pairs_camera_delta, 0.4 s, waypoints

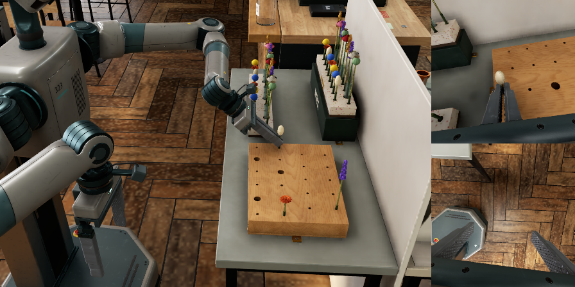R -222 211 978, 1 81 58, -17 58 -80, 128. L 195 -8 1468, 75 56 35, -7 59 -81, 6. Base. Camera 926, -1 -81 -58

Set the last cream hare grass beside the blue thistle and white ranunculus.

R: position x=+0 y=-1 z=+0 rotation rx=-0.1 ry=+0.0 rz=-0.1 | L: position x=-11 y=-73 z=-30 rotation rx=-0.4 ry=+0.2 rz=-0.2 grip=+1 | base forward=+0 left=-1 turn_left=+0.0
